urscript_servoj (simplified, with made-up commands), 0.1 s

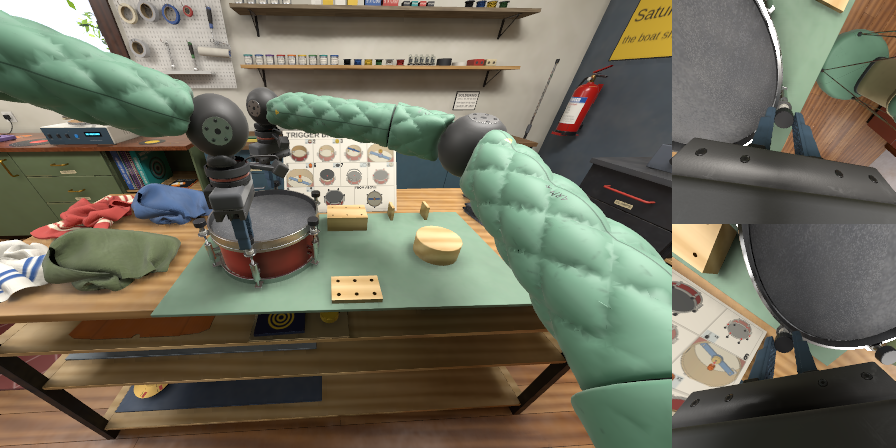R joints 104 5 -90 74 -78 95 -165, 812 204 155, 0 0 -100, -82 58 0, 25. L joints 154 43 -138 134 124 -67 165, 515 190 155, 0 0 -100, -98 -18 0, 25. Torso joints 482. Base. Head 1 32. Camera 151 5 423, 84 1 -54, 2 -100 0
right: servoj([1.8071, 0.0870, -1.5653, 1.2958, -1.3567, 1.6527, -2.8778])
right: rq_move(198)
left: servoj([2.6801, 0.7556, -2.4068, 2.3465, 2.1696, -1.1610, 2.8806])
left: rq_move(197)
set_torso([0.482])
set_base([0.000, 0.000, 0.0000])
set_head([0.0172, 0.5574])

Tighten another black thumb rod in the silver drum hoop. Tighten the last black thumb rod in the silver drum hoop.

right: servoj([1.8061, 0.0847, -1.5640, 1.2929, -1.3581, 1.6558, -2.9125])
right: rq_move(255)
left: servoj([2.6712, 0.7626, -2.3959, 2.3461, 2.1651, -1.1692, 2.9120])
left: rq_move(255)
set_head([0.0202, 0.5574])
